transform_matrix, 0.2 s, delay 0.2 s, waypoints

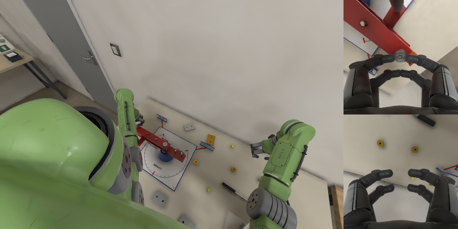R 545 -248 194, 0 0 -100, -32 95 0, 28, tips 18 -22 130, 18 22 130, -18 22 130, -18 -22 130. L 365 472 175, 1 1 -100, -63 77 0, 19, tips 19 16 131, 18 -19 131, -18 -6 131, -18 5 131. Base. Camera 98 39 866, 52 31 -79, 51 -86 0
right matrix: -0.947 -0.322 -0.002 0.545 -0.322 0.947 0.004 -0.248 0.001 0.004 -1.000 0.194; gripper: 0.028; thumb: 0.018 -0.022 0.130; index: 0.018 0.022 0.130; middle: -0.018 0.022 0.130; ring: -0.018 -0.022 0.130
left matrix: -0.774 -0.633 0.011 0.365 -0.633 0.774 0.009 0.472 -0.015 0.000 -1.000 0.175; gripper: 0.019; thumb: 0.019 0.016 0.131; index: 0.018 -0.019 0.131; middle: -0.018 -0.006 0.131; ring: -0.018 0.005 0.131
base: 0.000 0.000 0.000

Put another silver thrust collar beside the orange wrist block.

right matrix: -0.947 -0.322 -0.002 0.545 -0.322 0.947 0.004 -0.248 0.001 0.005 -1.000 0.194; index: 0.018 0.023 0.131; middle: -0.018 0.022 0.131; ring: -0.018 -0.022 0.131
left matrix: -0.780 -0.625 0.006 0.365 -0.625 0.780 -0.002 0.472 -0.003 -0.005 -1.000 0.170; gripper: 0.005; thumb: 0.019 0.008 0.126; index: 0.019 -0.006 0.124; middle: -0.018 0.005 0.124; ring: -0.018 -0.006 0.124
